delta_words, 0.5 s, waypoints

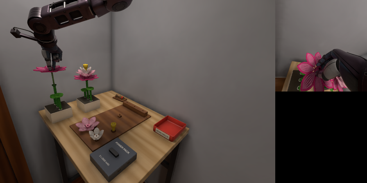R -369 152 578, -5 100 -2, -29 0 96, 10, tips 12 27 104, 21 49 106, 5 50 105, -8 35 48, -18 35 43. Base. Camera 402, 3 38 92, 100 -7 0

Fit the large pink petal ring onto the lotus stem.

R down 41 near 1 tipaway 0 close 10t502512496i498493497m500495498r499501499l500500500 B500500500
